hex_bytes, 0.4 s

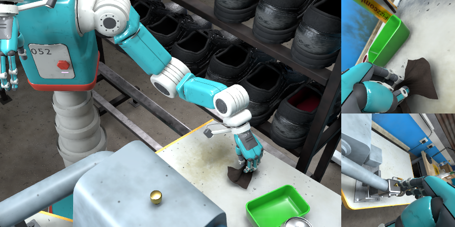R -251 442 524, 0 100 0, 0 0 -100, 63, tips 10 -8 81, 14 69 82, 3 70 83, -8 70 80, -19 69 68. L 176 769 571, 2 100 -2, -56 3 83, 0, tips 11 -31 80, 13 -40 83, 3 -38 83, -8 -34 80, -18 -35 72. Camera 1550, 0 72 69, 100 -1 0

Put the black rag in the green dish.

80080080080080080000080080080080080080080080080080080080080080080085B6584EF9887F97A7FFF8037F07F980080080080080080080081A801800800800
